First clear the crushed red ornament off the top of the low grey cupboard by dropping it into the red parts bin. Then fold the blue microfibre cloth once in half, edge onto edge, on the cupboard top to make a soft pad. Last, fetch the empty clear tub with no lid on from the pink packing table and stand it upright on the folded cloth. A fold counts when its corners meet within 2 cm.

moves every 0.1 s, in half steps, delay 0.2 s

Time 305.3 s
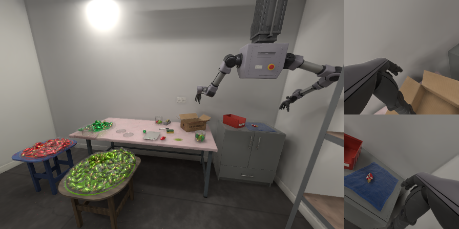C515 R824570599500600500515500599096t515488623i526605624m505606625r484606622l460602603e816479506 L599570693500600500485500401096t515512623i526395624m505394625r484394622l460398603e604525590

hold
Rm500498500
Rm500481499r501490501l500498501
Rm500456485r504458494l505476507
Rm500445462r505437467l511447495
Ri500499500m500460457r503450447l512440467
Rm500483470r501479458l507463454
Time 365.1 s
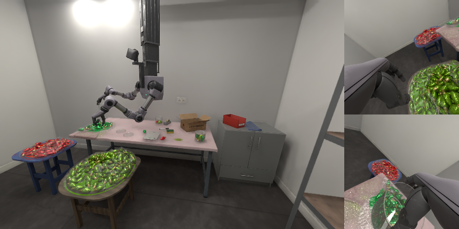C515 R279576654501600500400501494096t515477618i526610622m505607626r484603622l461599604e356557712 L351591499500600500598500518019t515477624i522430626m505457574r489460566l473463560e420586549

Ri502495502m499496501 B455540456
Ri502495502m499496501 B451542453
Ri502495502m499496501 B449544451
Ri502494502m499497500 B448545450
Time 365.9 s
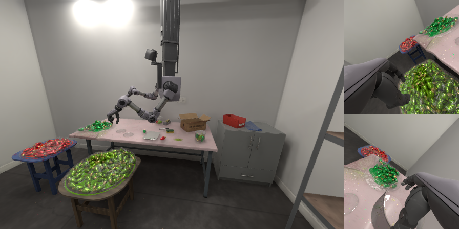C515 R352576686500600500403500523096t515478618i526609622m505607625r484603622l461599604e449557719 L377591517500600500599500489019t515477624i522430626m505457574r489460566l473463560e461586544

Ri502495502m499496501 B444550445
Ri502494502m499497501 B443551444
Ri502494502m499497500 B442552444
Ri502494502m499497500 B441552443
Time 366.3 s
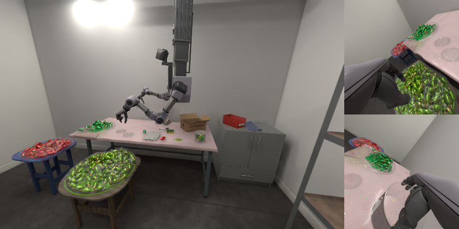C515 R391576694500600500407500537096t515478618i526610622m505607625r484603622l461599604e486557714 L391591523500600500597500475019t515477624i522430626m505457574r489460566l473463560e476586539

Ri502495502m499496500 B443551444
Ri502495502m499496501 B444549445
Ri502495502m499497501 B445549446
Ri502494502m499497501 B444549446
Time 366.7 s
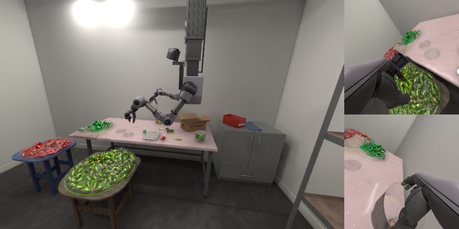C515 R438577695500600500415501552096t515478618i526609622m505607625r484603622l461599604e535557700 L410591527500600500591500459019t515477624i522430626m505457574r489460566l473463560e495586528

Ri502494502m499497501 B445548447
Ri502494502m499496500 B447546449
Ri502495502m499496500 B448546449
Ri502495502m499496500 B450544451
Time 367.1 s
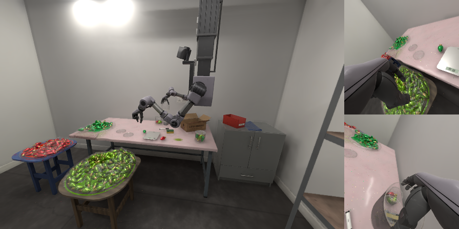C515 R487577688500600500425500567096t515478618i526609622m505607626r484603622l461599604e588557673 L429591528500600500582500443019t515477624i522430626m505457574r489460566l473463560e515586512

Ri502495502m499497501 B452542453
Ri502494502m499497501 B455539457
Ri502494502m499497501 B457537458
Ri502494502m499496501 B459534461
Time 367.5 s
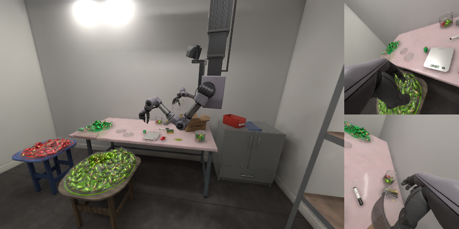C515 R520577678500600500434501575096t515478618i526610622m505607625r484603622l461599604e614557654 L442591526500600500575500433019t515477624i522430626m505457574r489460566l473463560e525586502

Ri502495502m499496501 B461533463
Ri502495502m499496500 B464530466
Ri502495502m499497500 B468527469
Ri502494502m499497500 B471525472
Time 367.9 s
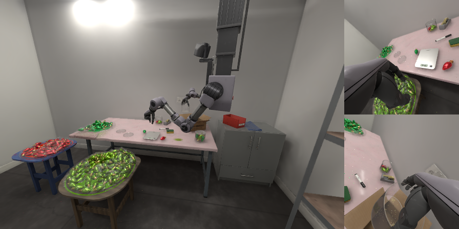C515 R550577665500600500444500583096t515478618i526609622m505607626r484603622l461599604e640557630 L455591524500600500566500425019t515477624i522430626m505457574r489460566l473463560e534586490

Ri502494502m499497501 B474522475
Ri502494502m499497501 B477519478
Ri502495502m499496501 B481516482
Ri502495502m499496500 B484513485
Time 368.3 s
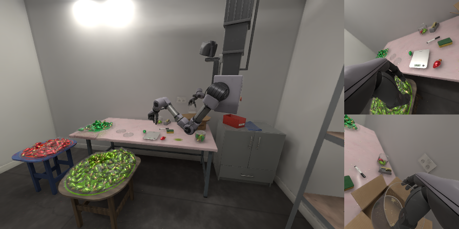C515 R570577654500600500451500587096t515478618i526609622m505607625r484603622l461599604e657557611 L463591521500600500560500420019t515477624i522430626m505457574r489460566l473463560e539586480

Ri502495502m499496500 B489509489
Ri502494502m499497500 B492506493
Ri502494502m499497501 B496503496
Ri502494502m499497501 B498499497
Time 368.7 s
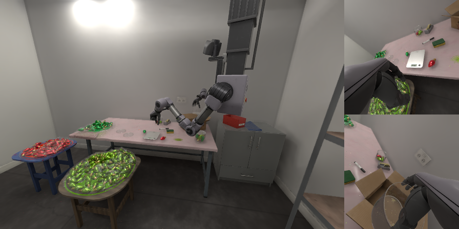C515 R581577647500600500455501589096t515478618i526610622m505607625r484603622l461599604e666557600 L468591519500600500556500417019t515477624i522430626m505457574r489460566l473463560e542586475

Ri502495502m499496501 B497492493
Ri502495502m498496501 B493483485
Ri502495502m498496500 B488473476
Ri502494502m498497500 B484465468
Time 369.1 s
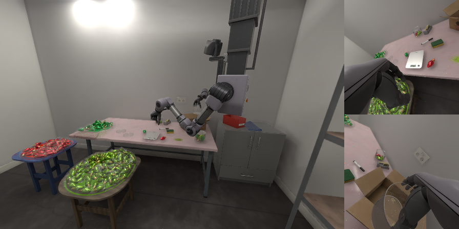C515 R586577647500600500457500590096t515478618i526610622m505607626r484603622l461599604e672557599 L470590522500600500554500416019t515477624i522430626m505457574r489460566l473463560e545587478

Ri502494502m498497500 B480457461
Ri502494502m498497501 B477451455
Ri502495502m498496501 B474445450
Ri502495502m498496501 B472440445
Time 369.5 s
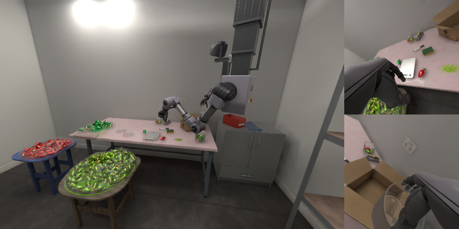C515 R612576657500600500464500593096t515478618i526609622m505607625r484603622l461599604e692557601 L487591541500600500547500412019t515477624i522430626m505457574r489460566l473463560e556586490

Ri502495502m498497500 B471438443
Ri502494502m498497500 B470438442
Ri502494502m498497500 B470438443
Ri502494502m498497501 B471438443
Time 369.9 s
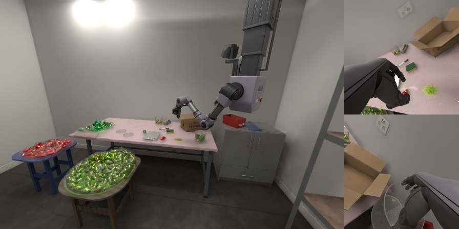C515 R664576668500600500479500598096t515478618i526610622m505607625r484603622l461599604e734557600 L523591573500600500532500405019t515477624i522430626m505457574r489460566l473463560e583586512

Ri502495502m498496501 B472439444
Ri502495502m498496501 B474444448
Ri502495502m498496501 B476449454
Ri502494502m498497500 B479455459
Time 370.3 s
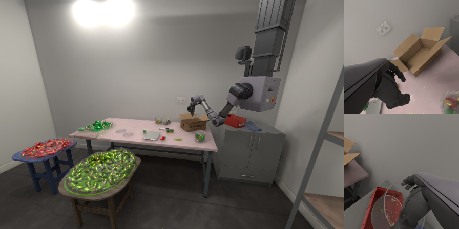C515 R721576671500600500496500600096t515478618i526609622m505607625r484603622l461599604e778557592 L565591601500600500516500401019t515477624i522430626m505457574r489460566l473463560e614586530

Ri502494502m498497500 B483462465
Ri502494502m498497500 B487471473
Ri502495502m498497501 B491480482
Ri502495502m498496501 B495489490
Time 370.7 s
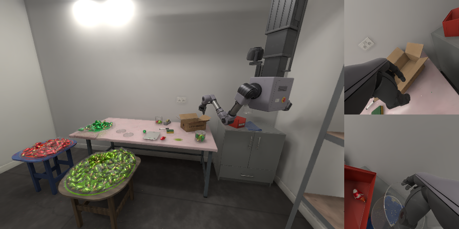C515 R763576666500600500509500600096t515478618i526609622m505607625r484603622l461599604e810557581 L600591617500600500504500400019t515477624i522430626m505457574r489460566l473463560e639586541

Ri502495502m498496501
Ri502494502m498497500
Ri502494502m498497500
Ri502494502m498497500
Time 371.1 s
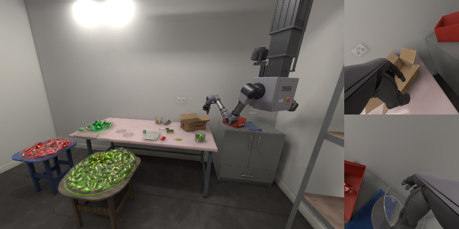C515 R775576664500600500512500599096t515478618i526610622m505607625r484603622l461599604e819557577 L610591620500600500500500400019t515477624i522430626m505457574r489460566l473463560e646586543

Ri502495502m498496501
Ri502495502m498496501
Ri502495502m498496501
Ri502494502m498497501
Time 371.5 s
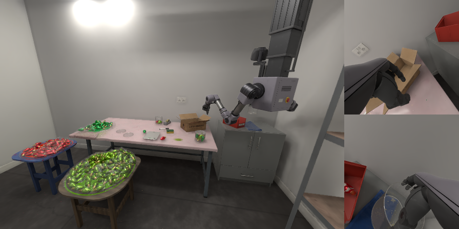C515 R774576664500600500512500599096t515478618i526609622m505607625r484603622l461599604e818557577 L609591620500600500500500400019t515477624i522430626m505457574r489460566l473463560e646587543

Ri502494502m498497500
Ri502494502m498497500
R500502500i502495502m498497500
R500516498i502495502m498496501
R498534498i502495502m498496501
R497554495500502500500i502494502m498497501
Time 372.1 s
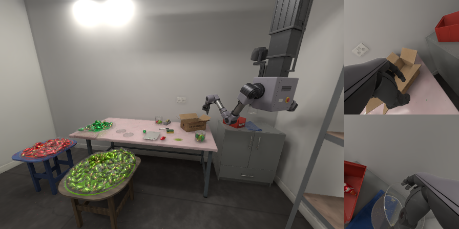C515 R774577664500600500512500599096t515478618i526609622m505607625r484603622l461599604e818557577 L609591620500600500500500400019t515477624i522430626m505457574r489460566l473463560e646587543

R497568495i502494502m498497500
R495582493i502494502m498497500
R496592491502502500500i502495502m498496501
R496590491i502495502m498496501
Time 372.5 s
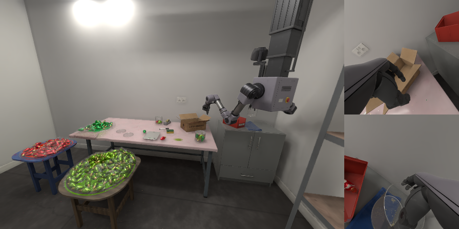C515 R774589663500600500513500599096t515478618i526609622m505607625r484603622l461599604e812569572 L609591620500600500500500400019t515477624i522430626m505457574r489460566l473463560e646587543

R497584493500502500500i502495502m498496501
R498576498500502500500i502494502m498497500
R498566498i502494502m498497500
R500556498i502494502m498497500
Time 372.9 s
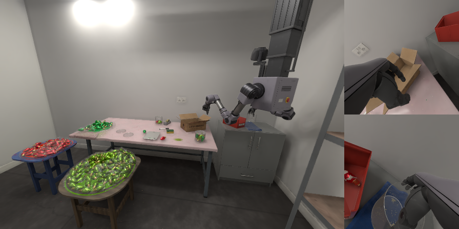C515 R773606661500600500514500599096t515478618i526610622m505607625r484603622l461599604e805578566 L609591620500600500500500400019t515477624i522430626m505457574r489460566l473463560e646587543

R500546500i502495502m498497501
R500534500i502495502m498496501
R500524500i502495502m498496501
R500512500i502494502m498497500
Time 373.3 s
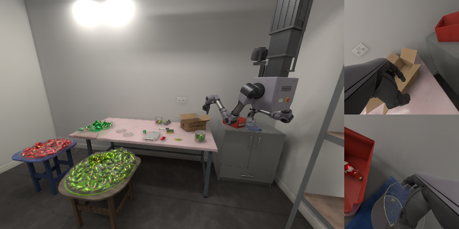C515 R773618661500600500515500599096t515478618i526609622m505607625r484603622l461599604e799584561 L609591620500600500500500400019t515477624i522430626m505457574r489460566l473463560e646587543

Ri502494502m498497500
Ri502494502m498497500
Ri502495502m498497501
Rt500503501i502496502m499497501
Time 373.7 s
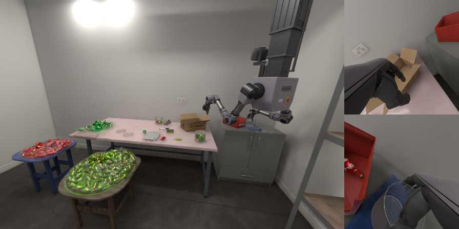C515 R773621661500600500515500599096t515478618i526609622m505607625r484603622l461599604e797586560 L609591620500600500500500400019t515477624i522430626m505457574r489460566l473463560e646586543

Rt500501500i501498500m499499500r500499500
Rt500499500i500499500m500500499r500501500
Rt500499500m500501499l500501500
Rt500499500i500501500m500501500r500501500l500502499
Rt500499500i500501500m500501500r500501500
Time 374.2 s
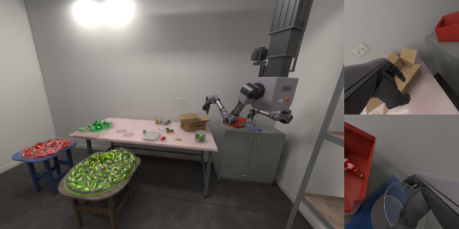C515 R773621661500600500515500599096t515476618i526610622m505608625r484604622l461599604e797586560 L609591620500600500500500400019t515477624i522430626m505457574r489460566l473463560e646587543

Rt500498498i500502499m500502499r500503499l499503498
Rt500495494i501507494m500508494r499507497l498508495
Rt500491490i501509491m500511491r499512493l497512492
Rt501493492i501511489m500515488r499512492l497513489
Rt500495494i501506495m500509493r499512491l498509492
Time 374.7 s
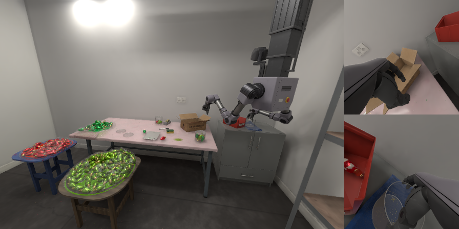C515 R773621661500600500515500599096t515470614i527615619m505612622r484608621l460604602e797586560 L609591620500600500500500400019t515477624i522430626m505457574r489460566l473463560e646587543

Rt500497498i500501500m500504498l499504496
Rt500499499m500500501l499503497
Rt499500500m500499501l499503497
Rt500502502
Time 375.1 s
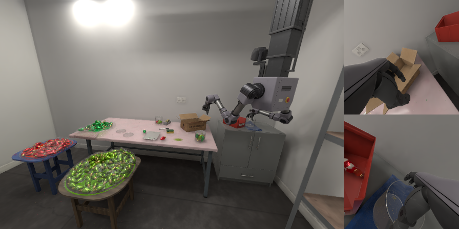C515 R773621661500600500515500599096t515466609i528625611m505625612r482623610l457615594e797586560 L609591620500600500500500400019t515477624i522430626m505457574r489460566l473463560e646587543

Rt500503502
Rt500503502
Rt500503501
Rt500502501
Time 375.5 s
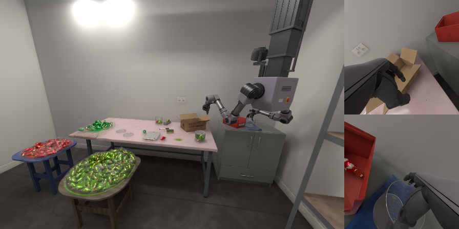C515 R773621661500600500515500599096t515467610i528623612m505625613r482624609l457617591e797586560 L609591620500600500500500400019t515477624i522430626m505457574r489460566l473463560e646587543

hold
R500500498
hold
R500500498
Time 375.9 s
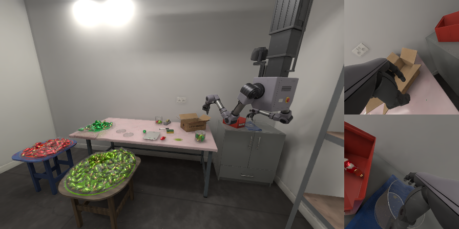C515 R773621661500600500515500599096t515470611i528623612m505625613r482624609l457617591e797586560 L609591620500600500500500400019t515477624i522430626m505457574r489460566l473463560e646587543

R498500498
hold
R500496498
R500488498
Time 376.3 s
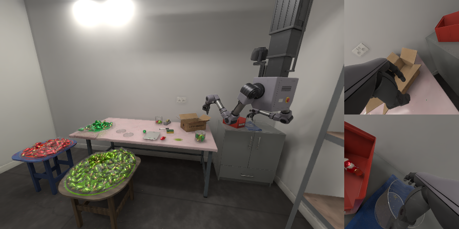C515 R773621661500600500515500599096t515470611i528623612m505625613r482624609l457617591e797586560 L609591620500600500500500400019t515477624i522430626m505457574r489460566l473463560e646587543

R500476498
R500466498
R500450500
R500434500
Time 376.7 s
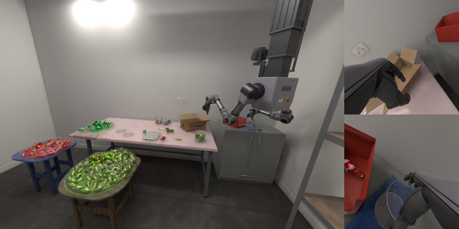C515 R773619660500600500515500599096t515470611i528623612m505625613r482624609l457617591e799585560 L609591620500600500500500400019t515477624i522430626m505457574r489460566l473463560e646587543

R500422502
R502420502
R500430500
R500444500
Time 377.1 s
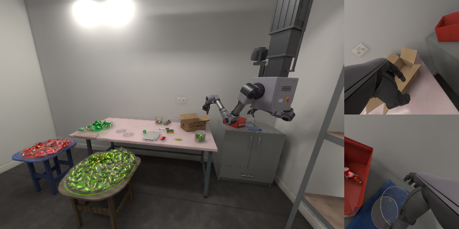C515 R772606660500600500515500599096t515470611i528623612m505624613r482624609l457617591e805579564 L609591620500600500500500400019t515477624i522430626m505457574r489460566l473463560e646587543

R500470500
R500488500
hold
hold
